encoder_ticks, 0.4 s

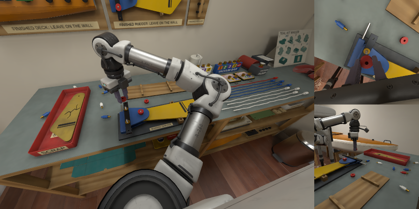R joints 55 103 -67 112 -68 105 -156, 650 24 142, 0 0 -100, 63 -78 0, 27. Torso joints 539. Base. Camera 248 -23 474, 68 -20 -71, -29 -96 0
2679,3225,1288,3327,1274,3245,272,27,539,0,0,2048

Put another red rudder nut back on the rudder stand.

2693,3215,1238,3359,1249,3196,142,0,541,0,0,2048
